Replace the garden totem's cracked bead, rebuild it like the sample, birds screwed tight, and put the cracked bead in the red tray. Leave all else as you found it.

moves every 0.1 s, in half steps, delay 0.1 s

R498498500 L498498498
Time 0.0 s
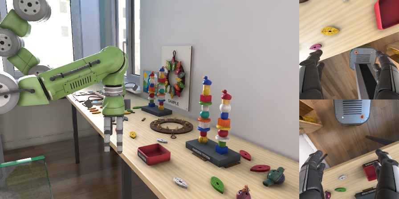C513 R472575419500600500489500599126t518426647i518574647m482574647r482426647e408528379 L465575492500600500511500401126t518574647i518426647m482426647r482574647e392530473

E510502
E535508
R498500498 L498500500 E568516
E597522
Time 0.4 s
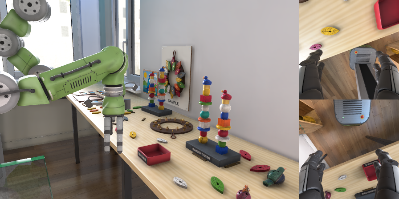C513 R472575419500600500489500599126t518426647i518574647m482574647r482426647e408528379 L465575492500600500511500401126t518574647i518426647m482426647r482574647e392529473

E611525
E606524
E583519
hold
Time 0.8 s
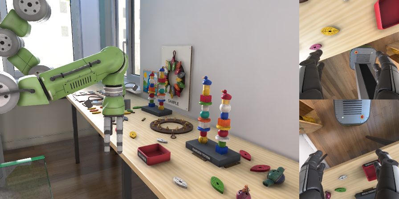C513 R472575419500600500489500599126t518426647i518574647m482574647r482426647e408528379 L465575492500600500511500401126t518574647i518426647m482426647r482574647e392529473

hold
hold
hold
hold
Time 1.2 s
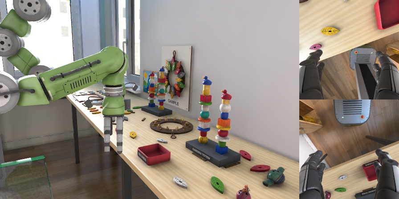C513 R472575419500600500489500599126t518426647i518574647m482574647r482426647e408528379 L465575492500600500511500401126t518574647i518426647m482426647r482574647e392529473

hold
hold
hold
Re500498500 Le502510501
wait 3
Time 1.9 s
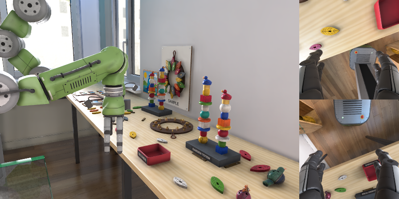C513 R472575419500600500489500599126t518426647i518574647m482574647r482426647e408527379 L465575492500600500511500401126t518574647i518426647m482426647r482574647e392531473

hold
B501501500
B506509500
B514520500
B523532500
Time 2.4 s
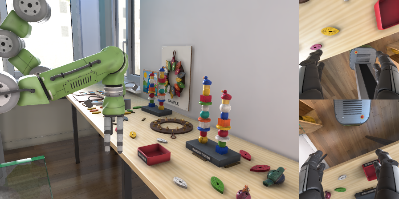C513 R472574419500600500489500599126t518426647i518574647m482574647r482426647e409527380 L465574493500600500511500401126t518574647i518426647m482426647r482574647e393531474

B529541500
B533546500
B533546500
B530543500
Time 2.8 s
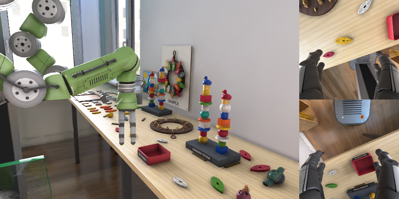C513 R483575438500600500489500599126t518426647i518574647m482574647r482426647e419527398 L475575512500600500511500401126t518574647i518426647m482426647r482574647e403531492

B525536500
B518525500
B510513500
hold
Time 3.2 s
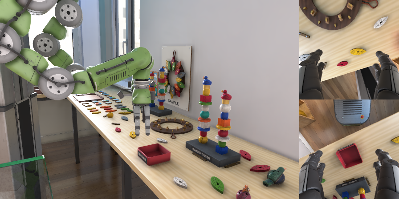C513 R493575457500600500489500599126t518426647i518574647m482574647r482426647e429527416 L486575530500600499511500401126t518574647i518426647m482426647r482574647e413531510

hold
hold
hold
hold
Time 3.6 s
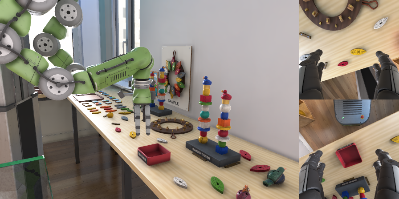C513 R492574455500600500489500599126t518426647i518574647m482574647r482426647e429527416 L485574529500600500511500401126t518574647i518426647m482426647r482574647e413531510

hold
hold
hold
hold
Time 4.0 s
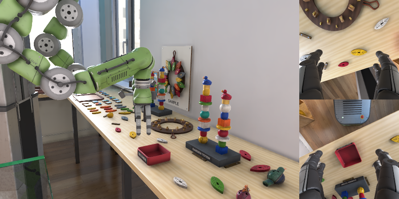C513 R493575457500600500489500599126t518426647i518574647m482574647r482426647e429527416 L486575530500600500511500401126t518574647i518426647m482426647r482574647e414531510

R508486506500504500500t500503500i500498500m500498500r500502500 L522502500502500489500t500497500i500503500m500503500r500497500
R521474519500508500500t500508500i500492500m500492500r500508500 L549506506503502478500t500492500i500509500m500509500r500491500
R535458534500516500500t500512500i500488500m500488500r500512500 L564506509502502472500t500488500i500512500m500512500r500488500
R547444541500522500500t500510500i500489500m500489500r500511500 L571504509503502471500t500489500i500511500m500511500r500489500
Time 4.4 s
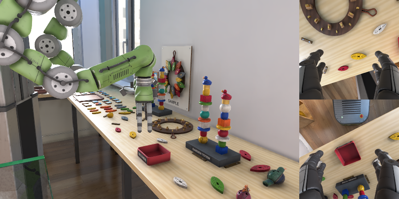C513 R495572458500600500492500600124t518430647i518570647m482570647r482430647e432526418 L491575530508600501510500401124t518570647i518430647m482430647r482570647e415533511

R552434548500528500500t500508500i500490500m500490500r500511500 L575498507504502466500t500492500i500511500m500511500r500489500
R554430549501532498500t500506500i500489500m500489500r500511500e562452544 L575494507505502465500t500495500i500511500m500511500r500489500
R552432545501534498500t500505500i500489500m500489500r500511500e557442541 L573488506503502463500t500495500i500511500m500511500r500489500
R549436542501534498500t500505500i500489500m500489500r500511500e554440539 L573484503503504463500t500494500i500511500m500511500r500489500
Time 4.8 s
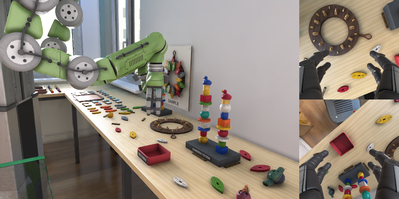C513 R507558468500600500513500599098t518442647i518556647m482556647r482444647e445518427 L508576532530595503509500400097t518558647i518445647m482445647r482555647e417537511

R547438541501534498500t500507500i500489500m500489500r500511500e552440538 L573478503504504462500t500493500i500511500m500511500r500489500
R547440541501534498500t500508500i500489500m500489500r500511500e552446538 L570474504504502462500t500492500i500511500m500511500r500489500e500508500
R547440541501534498500t500509500i500489500m500489500r500511500e552444538 L568468503502502461500t500491500i500512500m500512500r500488500e504508501
R548442540501532498500t500509500i500488500m500488500r500512500e552442538 L565464500501502462500t500491500i500512500m500512500r500488500e504510501
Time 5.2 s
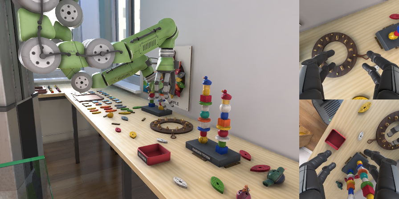C513 R519543479500600500542500591073t518452647i518541647m482541647r482459647e460501438 L527570534558582504507500400073t518548647i518460647m482460647r482540647e419540512

R551442535501532498500t500509500i500495500m500495500r500505500 L562460501501502462500t500491500i500505500m500505500r500495500
R555442530501534498500t500509500i500494500m500494500r500506500 L558456500502502461500t500491500i500505500m500505500r500495500
R561442524501534498500t500511500 L553452500502502461500t500488500i500504500m500504500r500496500
R568442517503534499500t500502500i500493499m500493499r500507499 L548450496501504462500t500498499i500507499m500507499r500493499
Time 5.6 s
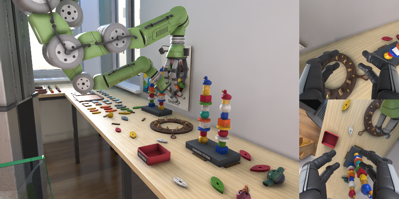C513 R532531487500600499564501577053t518463647i518532647m482532647r482468647e472489446 L542561534578563504505500400053t518537647i518468647m482468647r482532647e421542512

R578448502503534499500t500502499i500498499m500498499r500501499 L544446496503504463500t500498500i500502500m500502500r500498500
R584456487502532497500t500502499i500498499m500498499r500501499 L538444497503502463500t500498500i500501500m500501500r500499500
R582470468502528497500t500504500i500501500m500501500r500498500 L535442495501502462500t500493499i500505499m500505499r500495499
R574484456502524497500t500503500 L531438494501502462500t500498500i500499500m500499500r500501500
